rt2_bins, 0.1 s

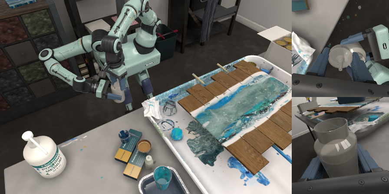R 259 -218 82, 60 77 -23, 79 -61 0, 65. L 302 -235 183, 0 0 -100, -95 -30 0, 49. Camera 999 -472 853, -60 33 -73, 52 85 -4

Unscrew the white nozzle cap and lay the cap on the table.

0 128 128 128 128 128 128 88 140 127 116 128 128 127 133
